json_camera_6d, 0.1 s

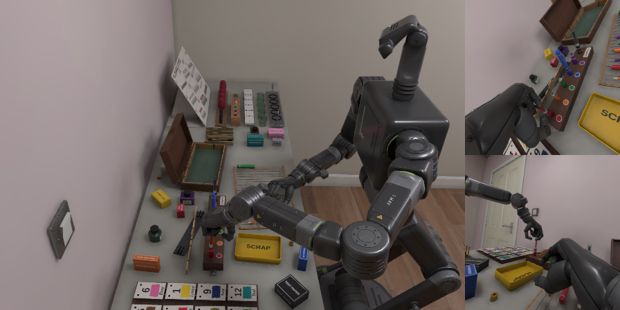R 147 181 1349, -33 88 -34, -72 -47 -52, 11, tips 15 28 124, 15 65 126, 7 44 74, -10 41 66, -21 40 59. L -38 242 1183, -1 83 55, 81 33 -48, 6, tips 17 -32 106, 18 -63 108, 7 -43 74, -10 -40 66, -22 -39 60. Base. Camera 980, 2 -83 -56
{"right": {"position": [0.147, 0.181, 1.349], "rotation": [0.615, -0.068, -0.785, -0.715, -0.468, -0.520], "gripper": 0.011, "thumb": [0.015, 0.028, 0.124], "index": [0.015, 0.065, 0.126], "middle": [0.007, 0.044, 0.074], "ring": [-0.010, 0.041, 0.066], "little": [-0.021, 0.040, 0.059]}, "left": {"position": [-0.038, 0.242, 1.183], "rotation": [0.580, -0.446, 0.682, 0.815, 0.328, -0.478], "gripper": 0.006, "thumb": [0.017, -0.032, 0.106], "index": [0.018, -0.063, 0.108], "middle": [0.007, -0.043, 0.074], "ring": [-0.010, -0.040, 0.066], "little": [-0.022, -0.039, 0.060]}, "base": [0.000, 0.000, 0.000]}

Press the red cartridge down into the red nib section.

{"right": {"position": [0.147, 0.180, 1.349], "rotation": [0.616, -0.070, -0.785, -0.715, -0.469, -0.519], "gripper": 0.011, "thumb": [0.015, 0.028, 0.124], "index": [0.016, 0.065, 0.125], "middle": [0.007, 0.044, 0.073], "ring": [-0.010, 0.041, 0.065], "little": [-0.021, 0.040, 0.059]}, "left": {"position": [-0.038, 0.248, 1.187], "rotation": [0.579, -0.446, 0.682, 0.815, 0.328, -0.477], "gripper": 0.006, "thumb": [0.017, -0.032, 0.106], "index": [0.019, -0.063, 0.108], "middle": [0.007, -0.043, 0.074], "ring": [-0.010, -0.040, 0.066], "little": [-0.021, -0.039, 0.060]}, "base": [0.000, 0.000, 0.000]}
